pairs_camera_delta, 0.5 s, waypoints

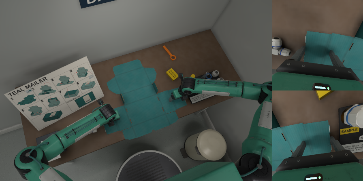R 260 46 1232, -10 35 93, 93 -29 21, 87. L -151 182 1149, -5 34 94, 93 -32 16, 87. Base. Camera 1163, 8 -34 -94

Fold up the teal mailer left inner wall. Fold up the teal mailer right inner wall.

R: position x=-11 y=-6 z=-29 rotation rx=-0.4 ry=-1.3 rz=+0.4 grip=-1 | L: position x=+14 y=-14 z=-24 rotation rx=+0.1 ry=+0.9 rz=-0.1 grip=-1 | base forward=+0 left=+0 turn_left=+0.0
